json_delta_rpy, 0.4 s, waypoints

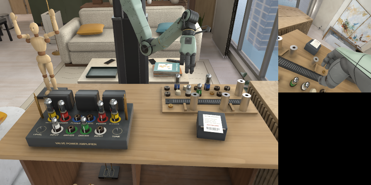R 475 362 197, 2 0 -100, 99 -17 2, 36, tips 20 29 149, 31 83 150, 8 84 150, -13 48 80. Base. Camera 1511 185 703, -84 -7 -53, -6 100 -4

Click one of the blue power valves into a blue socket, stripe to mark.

{"arm": {"position": {"x": -91.7, "y": 129.0, "z": -51.2}, "rotation": {"roll": 0.0, "pitch": 1.4, "yaw": -0.8}, "thumb": {"thumb_x": 0.2, "thumb_y": 0.0, "thumb_z": 0.1}, "index": {"index_x": 0.0, "index_y": -0.5, "index_z": 0.0}, "middle": {"middle_x": 0.0, "middle_y": -0.1, "middle_z": 0.0}, "ring": {"ring_x": 0.0, "ring_y": 0.0, "ring_z": 0.1}}}
